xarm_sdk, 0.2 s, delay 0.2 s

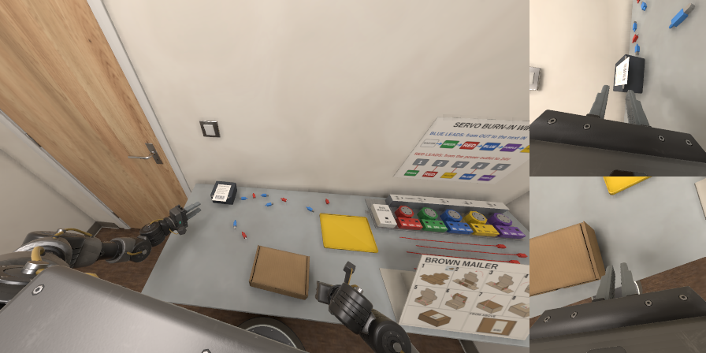R 323 -151 946, 37 0 -93, 0 -100 1, 12. L 519 460 927, 90 -37 -23, -22 8 -97, 30. Base. Camera 129 22 1640, 68 18 -71, 26 -97 0
right.set_servo_cartesian([322.7, -151.1, 946.5, 179.6, -21.5, 0.3])
right.set_gripper_position(91)
left.set_servo_cartesian([519.4, 460.4, 926.6, -103.5, -0.2, -112.0])
left.set_gripper_position(235)
base.move(0.0, 0.0, 0.0)

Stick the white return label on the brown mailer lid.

right.set_servo_cartesian([322.4, -152.2, 946.4, 179.7, -21.5, 0.2])
left.set_servo_cartesian([550.3, 447.6, 899.1, -103.9, -0.1, -111.7])
base.move(-0.2, 0.0, 0.0)
